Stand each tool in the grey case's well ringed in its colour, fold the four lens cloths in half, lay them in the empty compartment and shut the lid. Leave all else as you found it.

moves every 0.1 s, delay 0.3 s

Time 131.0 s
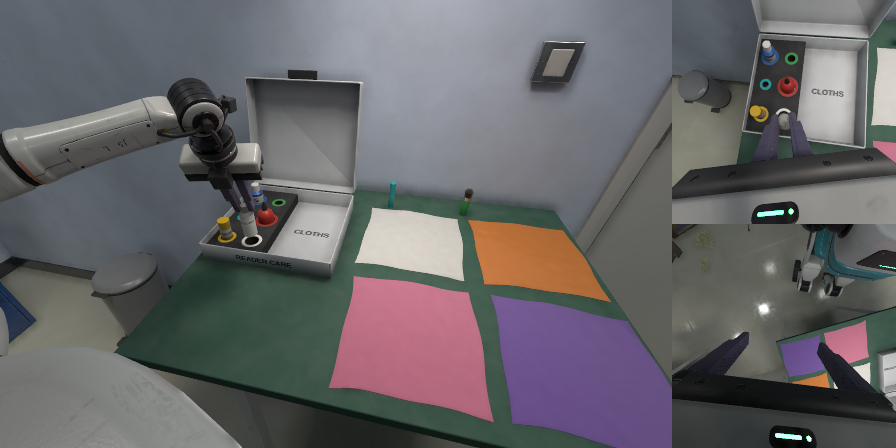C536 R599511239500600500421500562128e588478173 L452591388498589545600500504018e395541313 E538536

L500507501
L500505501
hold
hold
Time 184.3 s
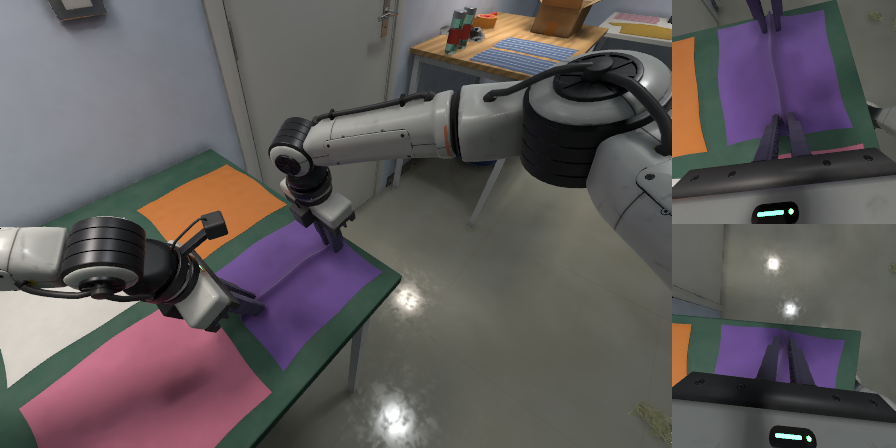C546 R502621349518597518570500429017e553531305 L467621314530591529570500429016e381535266 E495546

R500502500500500500495 L500501501500500500494
hold
R500502501500500500497 L500501500500500500497
hold
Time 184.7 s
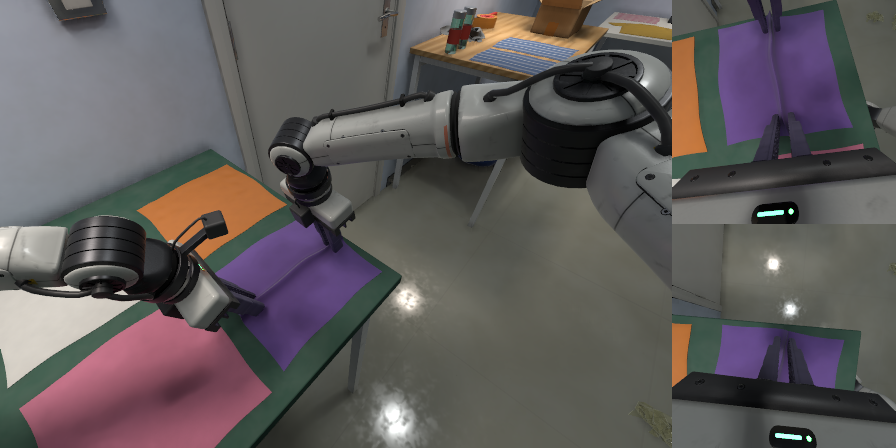C546 R502621349518597518570500429014e553531305 L467621314530591529570500429016e381535266 E495546

R501502500500499500506 L500501500500500500505
hold
R500502500500500499500
hold
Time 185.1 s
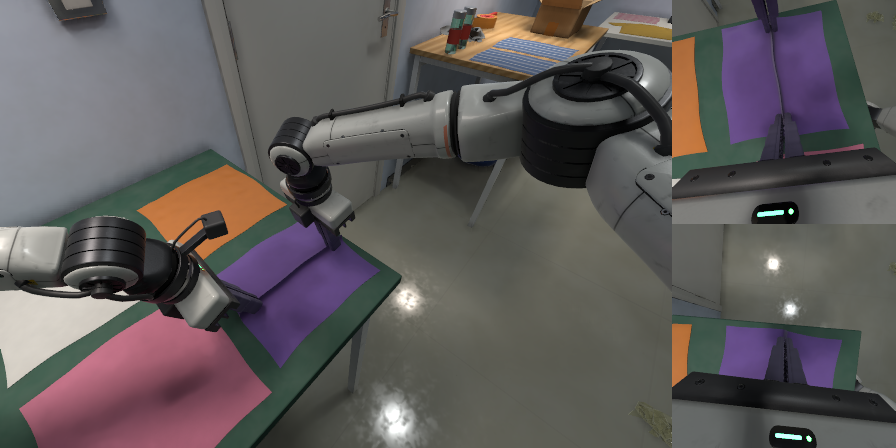C546 R502621349518597518570500429003e553531305 L467620314530591530570500429004e381535266 E495546

hold
R501502500
R501502500500500500497 L500501501500500500497
hold
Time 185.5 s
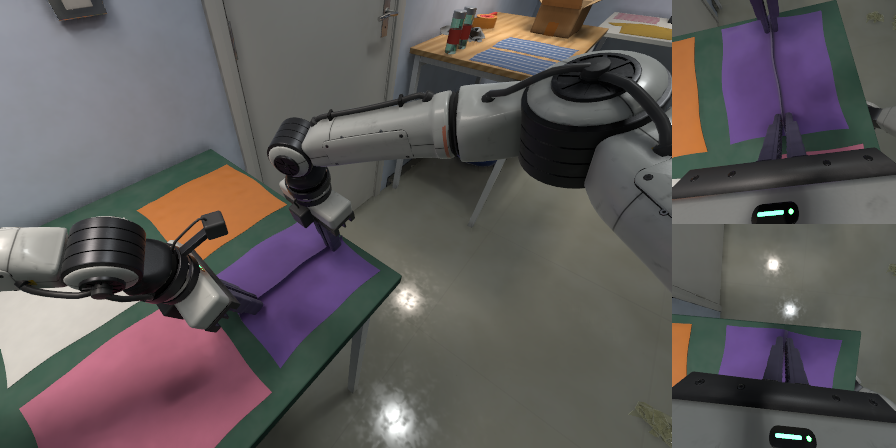C546 R502621349519597518570500429007e553531305 L467620314530590530570500429008e381535266 E495546

hold
hold
L500501500500500500497
hold
R501502500500500500497
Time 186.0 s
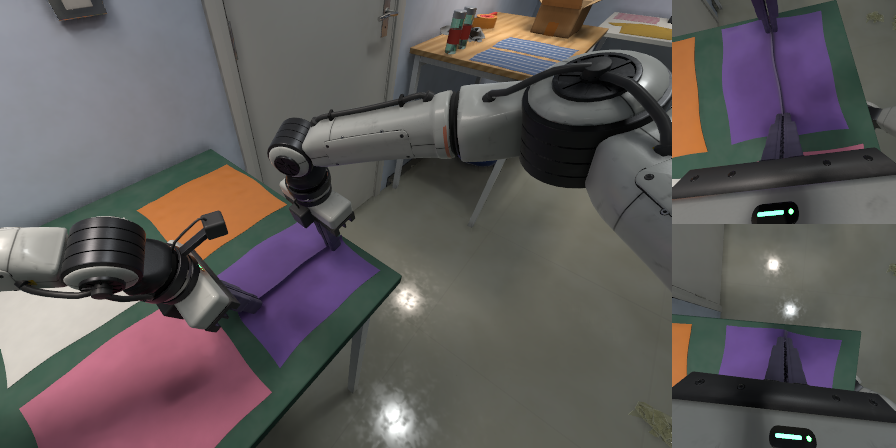C546 R502621349518597519570500429002e553531305 L467621314530590530570500429003e381535266 E495546

L500501500499500500504
hold
R501502500499500500504
hold
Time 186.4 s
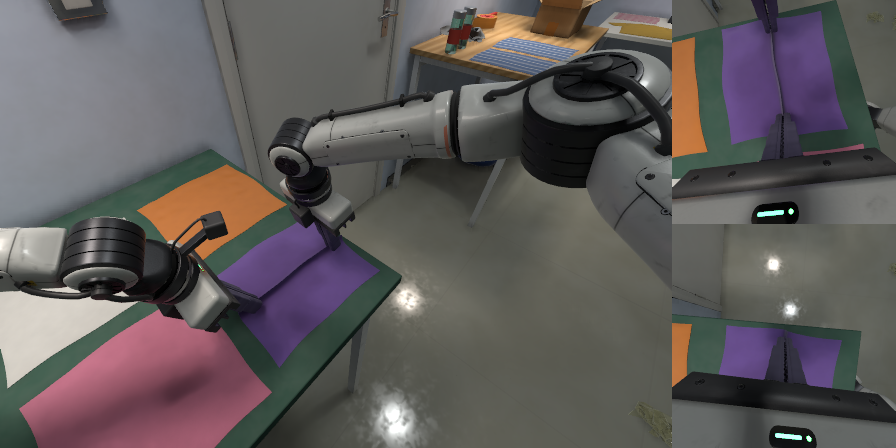C546 R502621349518597519570500429002e553531305 L467620314530590530570500429002e381535266 E495546

hold
hold
hold
hold
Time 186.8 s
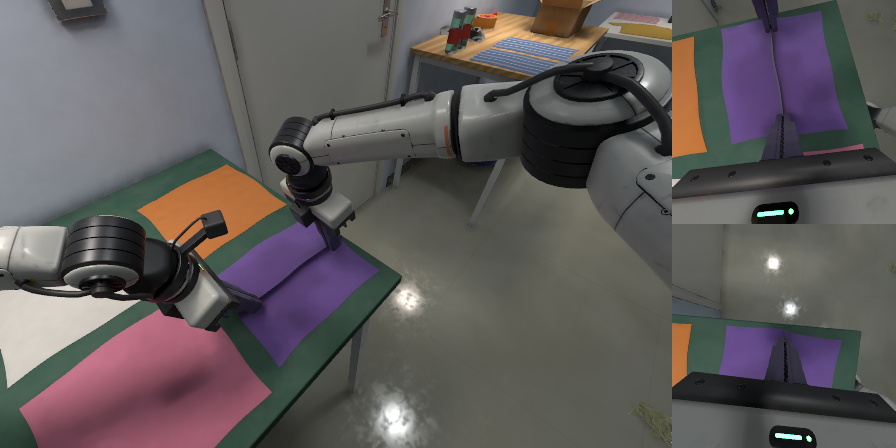C546 R502621349518597518570500429002e553531305 L467620314530591529570499429002e381535266 E495546

R500500500 L500500500
R500498500 L500497500
R500493501 L500493500
R501488501 L500488501
R501484500 L500485501
R500482500 L500483500
R500480500 L500481500
R500480500 L500479500e498487496
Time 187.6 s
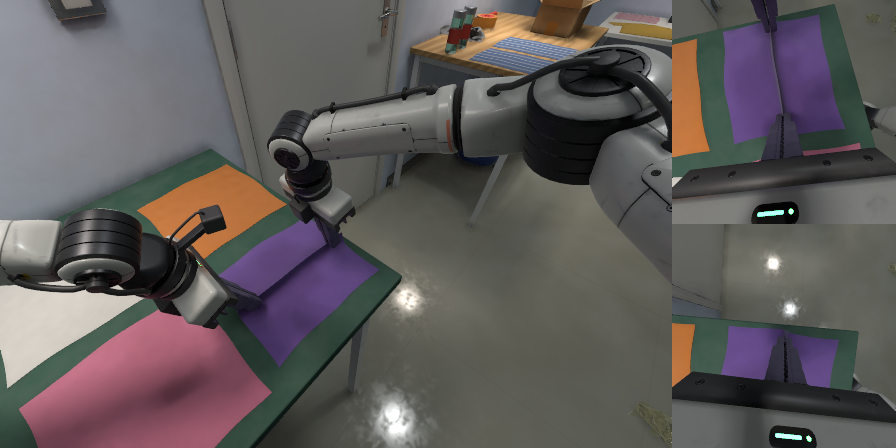C546 R502618349518597518570500429002e554530305 L467618314531591529570499429002e381534265 E495546

R500478500e500484497 L500478500
R500478500e500485497 L500478500
R500477500 L500478500
R500477500 L500477500
